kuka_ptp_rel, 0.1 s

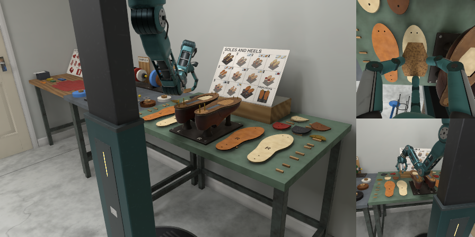R joints -26 27 103 23 -96 152, 479 240 167, 0 0 -100, -46 -89 0, 53, tips 0 -35 152, 30 18 152, -30 17 151. Torso joints 732. Base. Camera -555 -832 553, 62 70 -35, 73 -68 -6

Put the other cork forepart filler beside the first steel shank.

PTP_REL {A1 2.31, A2 -1.16, A3 2.22, A4 1.37, A5 -1.69, A6 -1.11}
GRIP(50.4)
